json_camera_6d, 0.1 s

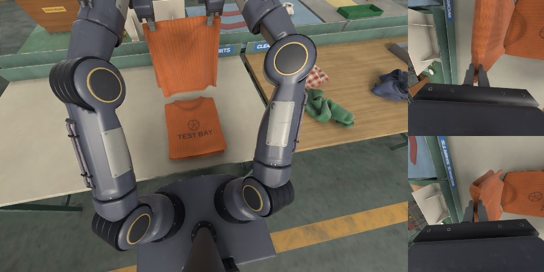R 18 -420 520, -8 7 99, 17 98 -6, 7. L -182 -389 503, -7 7 100, 15 99 -5, 8. Base. Camera 671, 0 -48 -88
{"right": {"position": [0.018, -0.420, 0.520], "rotation": [0.983, -0.163, 0.087, 0.168, 0.984, -0.057], "gripper": 0.007}, "left": {"position": [-0.182, -0.389, 0.503], "rotation": [0.985, -0.150, 0.082, 0.155, 0.986, -0.055], "gripper": 0.008}, "base": [0.000, 0.000, 0.000]}

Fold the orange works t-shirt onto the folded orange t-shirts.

{"right": {"position": [0.016, -0.414, 0.529], "rotation": [0.983, -0.160, 0.089, 0.166, 0.985, -0.056], "gripper": 0.006}, "left": {"position": [-0.184, -0.382, 0.513], "rotation": [0.985, -0.150, 0.082, 0.155, 0.986, -0.056], "gripper": 0.004}, "base": [0.000, 0.000, 0.000]}
